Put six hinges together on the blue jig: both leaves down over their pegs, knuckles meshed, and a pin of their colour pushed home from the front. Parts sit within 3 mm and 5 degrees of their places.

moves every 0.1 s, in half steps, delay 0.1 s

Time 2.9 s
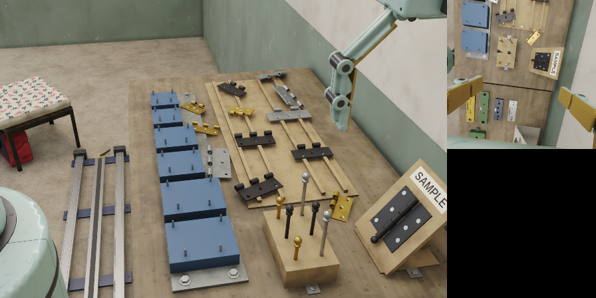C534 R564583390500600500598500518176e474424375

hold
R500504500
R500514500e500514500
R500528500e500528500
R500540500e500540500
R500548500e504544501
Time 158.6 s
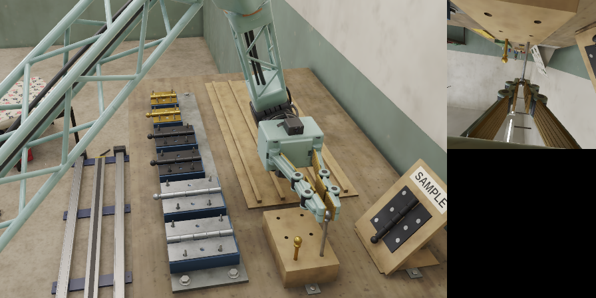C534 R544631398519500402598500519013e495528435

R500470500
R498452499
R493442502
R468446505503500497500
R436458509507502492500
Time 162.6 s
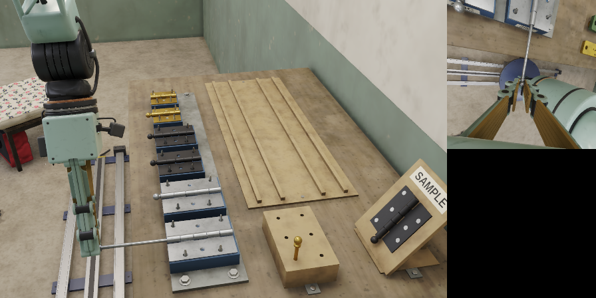C534 R439654400508591460518459410013e425464398

R504500501
hold
hold
hold
R514500501
R533500504501498498500
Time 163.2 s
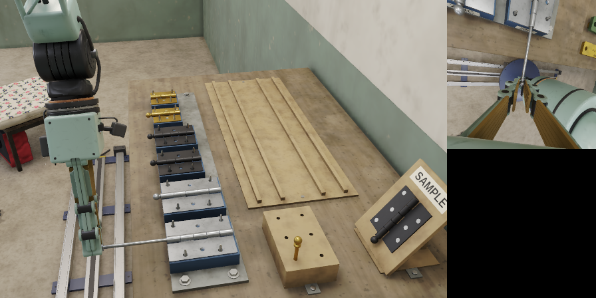C534 R440654400509591460518459410013e426464398

R555500509
R570500513
R584500516
R584500516
R574500514
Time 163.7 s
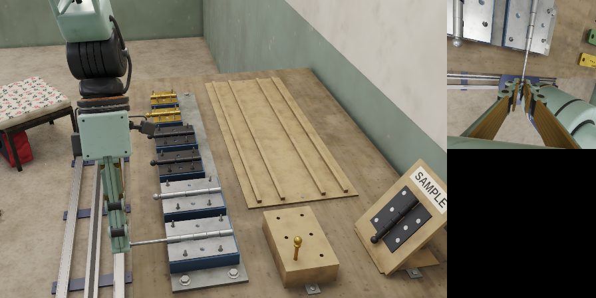C534 R455654402507592461519460410013e436466398

R559500513
R539498509
R526500506
R512500503
R506500502
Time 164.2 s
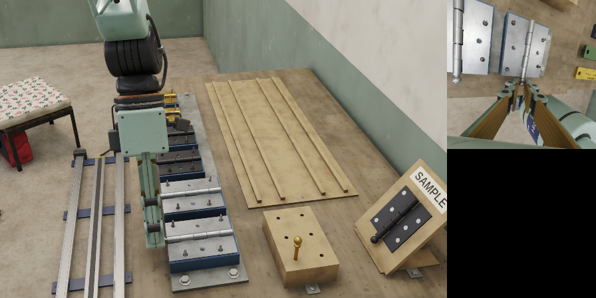C534 R469654405509591461519460410013e444467398

hold
hold
R500500500
hold
hold
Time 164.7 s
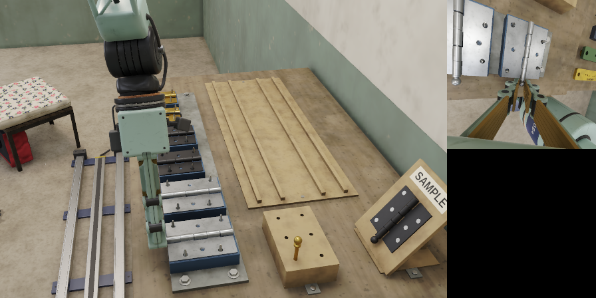C534 R469654405510591461519459411013e444467398

hold
R500500500500500500517
hold
hold
hold
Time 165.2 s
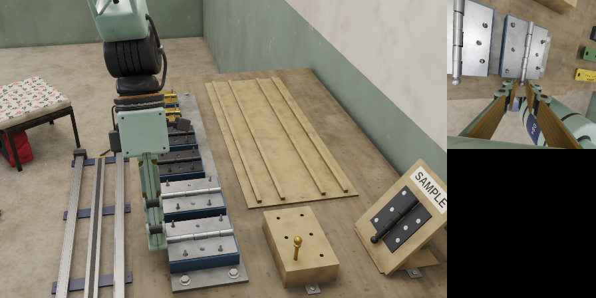C534 R469654405510591461519460410029e444467398

R499494502
R494482509
R499466513495496502500
R519450516485484505500
R544448515474472511500
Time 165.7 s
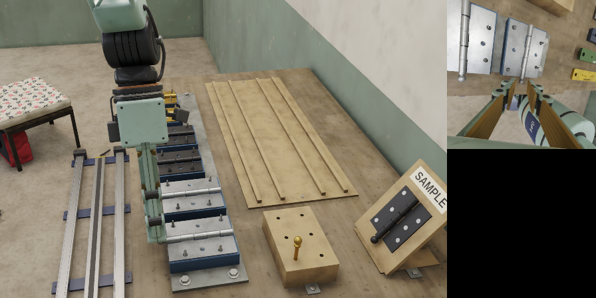C534 R469649407510591459521458412030e442466396

R561462509463462518500
R573480501455458521500
R575492495450456523500
R576496493448456527500
R576500493450458530500
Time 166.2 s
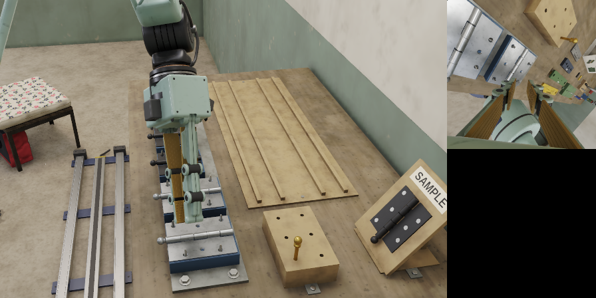C534 R488641408512572432562441448030e453478411

R576500492451462532500
R577500490450464534500
R576500492449466536500
R575500491448470540500
R575502491447474541500
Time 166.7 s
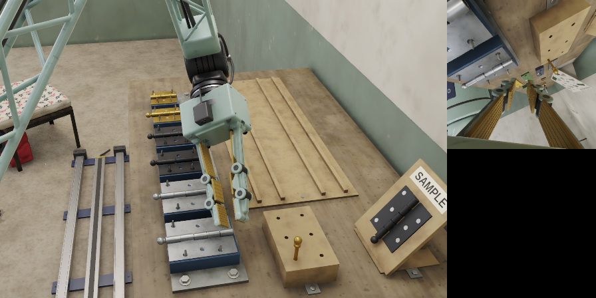C534 R508641406515543411590456494030e468501430

R577504490447478541500
R575504489449480542500
R573506488454484540500
R566506490461490532500
R554508489474492518500
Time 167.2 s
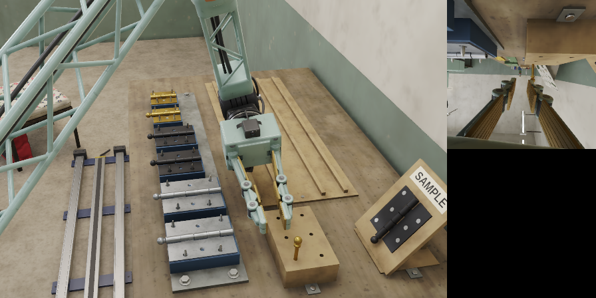C534 R525642403516515402599493515030e482522439

R536508491486494507500
hold
R505502498
hold
hold
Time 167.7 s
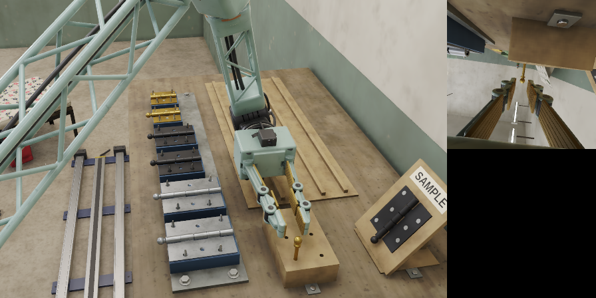C534 R531643402518507402598500518030e489531441

hold
R503502486
R507502471
R509502467
R505500476500500500470
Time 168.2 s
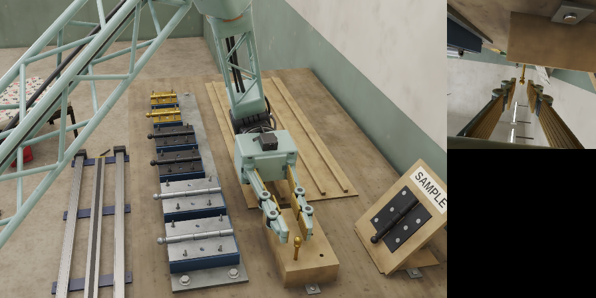C534 R533643397518507402598500518030e490530439

R503500488
hold
hold
hold
hold
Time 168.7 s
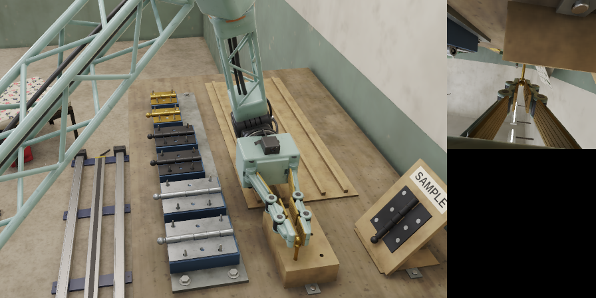C534 R533643396518507402598500518013e491529439

R500498500
R500486500
R500472500
R500454500
R497442503
R480446522501500498500
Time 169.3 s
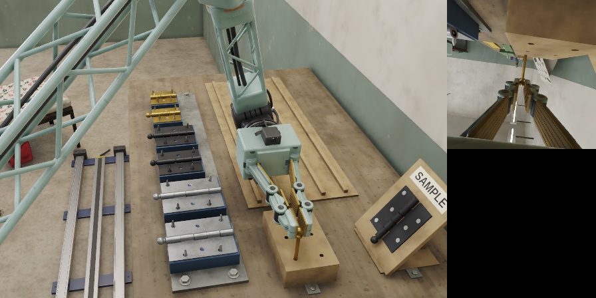C534 R533634396518508402598500518013e488522435

R462460547503500497500
R440482575508502490500
R425498591517504485500
R418510599527504481500
R416512598536506475500
